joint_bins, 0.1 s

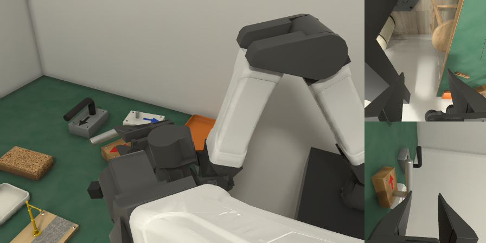R joints 28 37 131 -65 154 101, 541 -200 131, 80 -60 -10, 8 -5 100, 46. L joints 40 7 118 36 65 -41, 285 49 111, -5 -51 -86, 99 5 -9, 75. Camera 207 265 557, 32 -77 -56, -91 -40 4

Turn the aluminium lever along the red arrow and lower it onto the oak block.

128 127 129 128 128 128 157 128 128 128 128 128 128 255
